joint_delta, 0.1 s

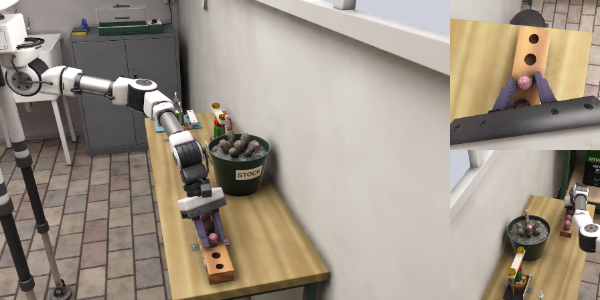R joints 9 81 94 71 105 54 -15, 716 -543 791, 18 -46 -87, -93 -37 0, 36. Torso joints 613. Camera 565 -1343 1455, 20 87 -45, 97 -22 0

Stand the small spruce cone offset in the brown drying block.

R478516494535499513480500
